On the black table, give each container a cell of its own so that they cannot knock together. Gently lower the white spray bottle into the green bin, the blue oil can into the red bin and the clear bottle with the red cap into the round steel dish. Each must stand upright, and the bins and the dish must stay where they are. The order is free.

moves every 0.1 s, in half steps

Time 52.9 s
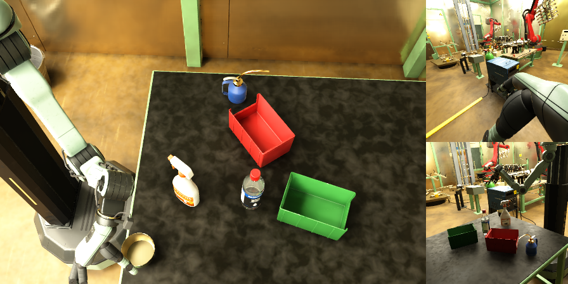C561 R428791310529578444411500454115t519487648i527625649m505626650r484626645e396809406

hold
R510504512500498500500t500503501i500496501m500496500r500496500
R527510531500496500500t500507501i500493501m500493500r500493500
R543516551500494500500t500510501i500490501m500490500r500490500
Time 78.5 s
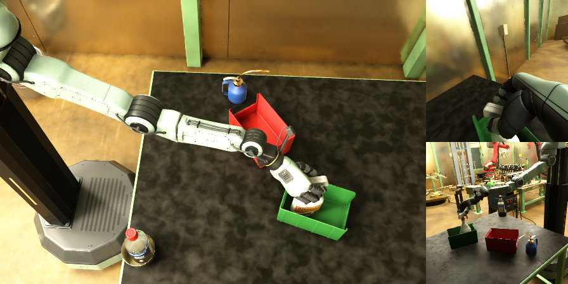C561 R579822393568569522531500405039t520527648i527586650m505585650r484584645e445779431

R498498500t500499500i500501500m501502500r500504500
R492490498t500495500i500505500m501506500r500506500
R484482494r500506500
R474474491i500504500m500504500
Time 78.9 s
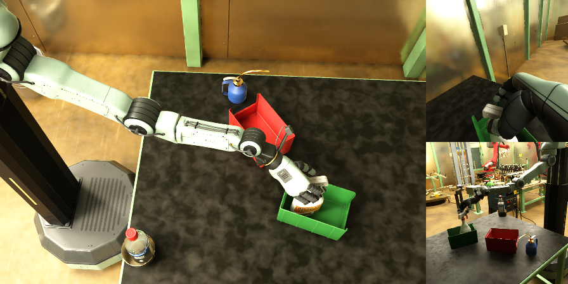C561 R577820393568570522531500405047t520524648i527589650m506589650r484590646e443783431

R466466489
R460460487
R460458485
R474474491
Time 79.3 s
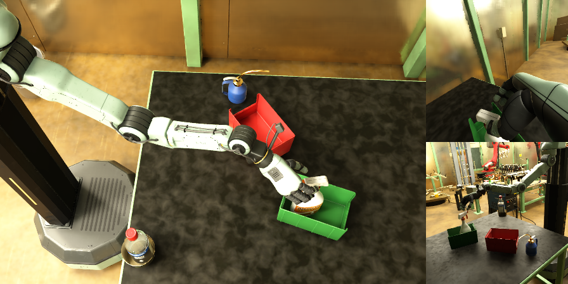C561 R569812390569569522530500405049t520522648i527591650m505591650r484591645e437793430

hold
hold
hold
hold
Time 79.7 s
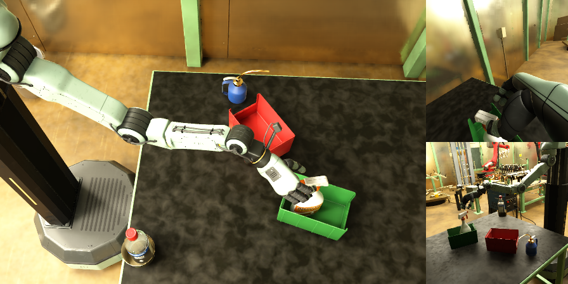C561 R568811390568570522531500405049t520522648i527591650m505591650r484591645e436794430

hold
R500500498
hold
hold
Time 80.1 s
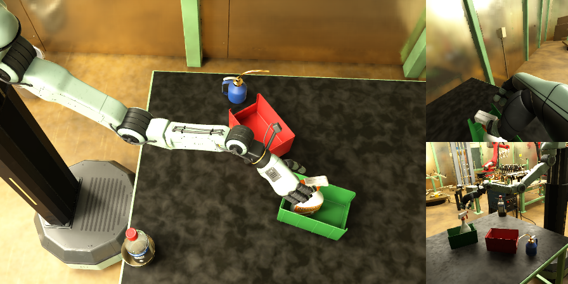C561 R568811390568569522531500405049t520522648i527591650m505591650r484591645e436794430

hold
hold
R488488512496492506500t500496500i500503500m500503500r500503500
R475478527492482514500i500504500m500504500r500504500
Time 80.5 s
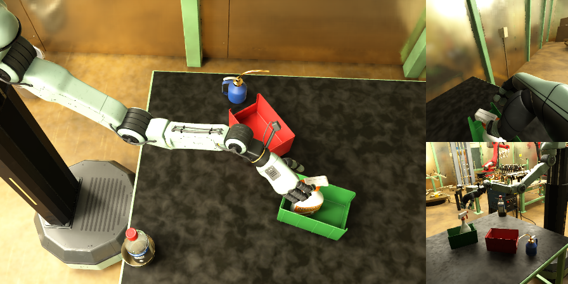C561 R567810391567571523533500406050t520522648i527591650m505591650r484592645e436794430

R467476537490474516500i500503500r500503500
R467480545488470518500
R467486553486470518500
R469490557486468516500
